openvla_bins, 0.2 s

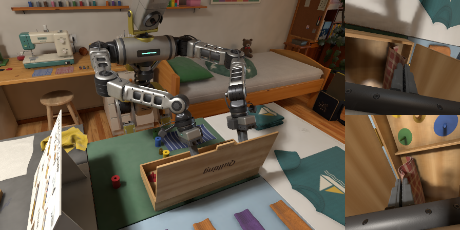R 85 160 752, 30 94 14, -28 -5 96, 2. L 274 122 824, 16 98 10, 36 4 -93, 2. Base. Camera 648, 3 -85 -53

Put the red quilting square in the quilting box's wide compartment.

119 134 153 154 122 128 1 120 133 153 152 123 137 0 128 128 128
